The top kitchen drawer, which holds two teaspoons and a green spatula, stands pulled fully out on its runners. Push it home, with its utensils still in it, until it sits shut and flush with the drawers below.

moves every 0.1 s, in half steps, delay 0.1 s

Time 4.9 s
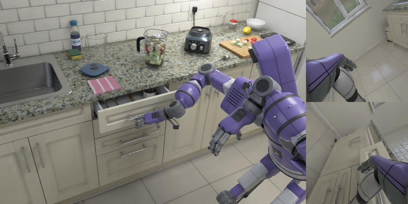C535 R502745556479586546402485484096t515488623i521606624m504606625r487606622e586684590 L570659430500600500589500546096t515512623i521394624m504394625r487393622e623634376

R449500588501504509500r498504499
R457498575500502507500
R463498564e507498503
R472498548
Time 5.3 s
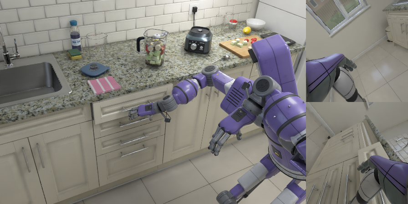C535 R493746572476585547403481485096t515488623i521606624m504606625r487607622e590686592 L570659430500600500589500546096t515512623i521394624m504394625r487393622e623634376

R481496532
R486496522r498503498
R488496518r499503498
R490498517
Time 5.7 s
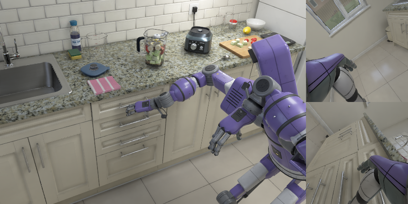C535 R490745578476585547403480485096t515488623i521606624m504606625r486608621e590685592 L570659430500600500589500546096t515512623i521394624m504394625r487393622e623634376

R493500514
R495500511r500500501
Rr498500501
hold
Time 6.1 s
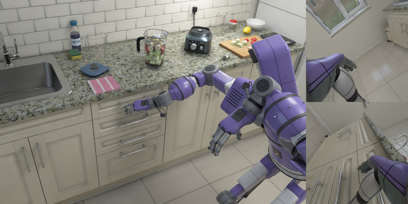C535 R489745579475585547403480484096t515488623i521606624m504606625r490608621e590686592 L570659430500600500589500546096t515512623i521394624m504394625r487393622e623634376

Rr496500500
R501500502r496500500
R507498493r495500500
R514494478
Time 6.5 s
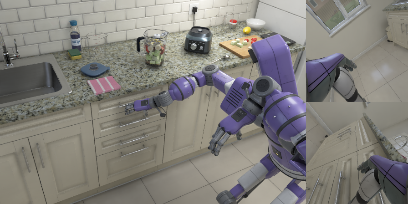C535 R489745579475585547403480484096t515488623i521606624m504606625r488607622e590686592 L570659430500600500589500546096t515512623i521394624m504394625r487393622e623634376

R527486450
R538480428r501500500
R544478419r502499500
R542478423e485488496
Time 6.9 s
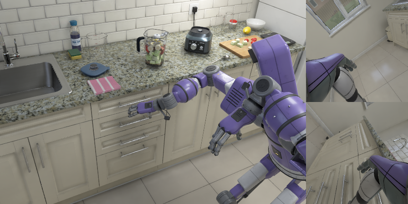C535 R497741566475585547403480485096t515488623i521606624m504606625r486607622e591687592 L570659430500600500589500546096t515512623i521394624m504394625r487393622e623634376

R530484441r501500500e482488495
R519490460r501500500
R509496482
hold
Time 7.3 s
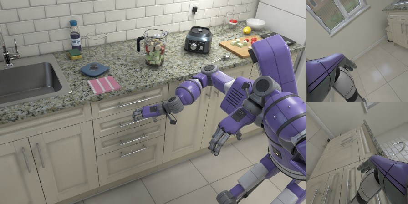C535 R501739557475585547403480485096t515488623i521606624m504606625r487607622e588685591 L570659430500600500589500546096t515512623i521394624m504394625r487393622e623634376

hold
hold
hold
hold
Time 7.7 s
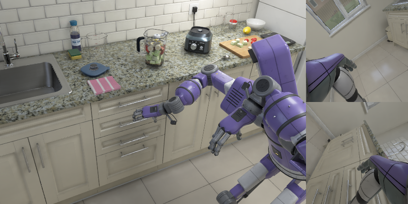C535 R501739556475585547403480485096t515488623i521606624m504606625r488607622e588685591 L570659430500600500589500546096t515512623i521394624m504394625r487393622e623634376

hold
hold
hold
hold
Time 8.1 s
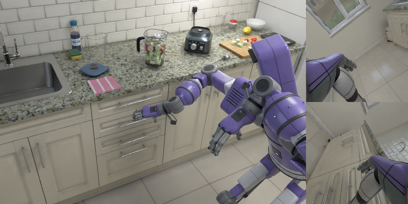C535 R501739556475585547403480485096t515488623i521606624m504606625r488607622e588685591 L570659430500600500589500546096t515512623i521394624m504394625r487393622e623634376

hold
hold
hold
hold
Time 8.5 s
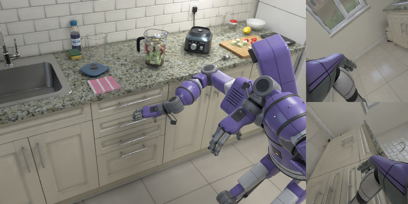C535 R501739556475585547403480485096t515488623i521606624m504606625r488607622e588685591 L570659430500600500589500546096t515512623i521394624m504394625r487393622e623634376

hold
hold
hold
hold
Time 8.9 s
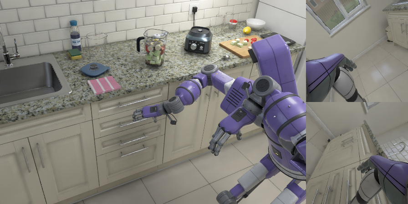C535 R501739556475585547403480485096t515488623i521606624m504606625r488607622e588685591 L570659430500600500589500546096t515512623i521394624m504394625r487393622e623634376

done
